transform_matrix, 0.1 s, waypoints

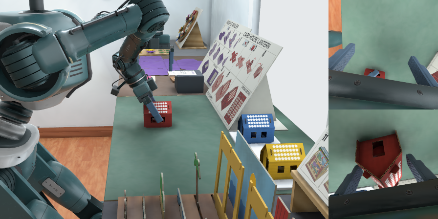R 361 107 37, 49 0 -87, 0 100 0, 90. L 359 302 147, -1 0 -100, 100 1 -1, 110. Base. Camera 295 -1165 462, 7 95 -31, 100 -7 0
right matrix: -0.869 0.001 0.495 0.361 -0.001 1.000 -0.005 0.107 -0.495 -0.005 -0.869 0.037; gripper: 0.090
left matrix: -0.008 1.000 -0.008 0.359 1.000 0.008 -0.003 0.302 -0.003 -0.008 -1.000 0.147; gripper: 0.110
base: 0.000 0.000 0.000

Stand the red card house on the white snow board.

right matrix: -0.869 0.001 0.495 0.361 -0.001 1.000 -0.004 0.107 -0.495 -0.004 -0.869 0.038; gripper: 0.062
left matrix: -0.008 1.000 -0.008 0.360 1.000 0.008 -0.003 0.302 -0.003 -0.008 -1.000 0.147
base: 0.000 0.000 -0.001
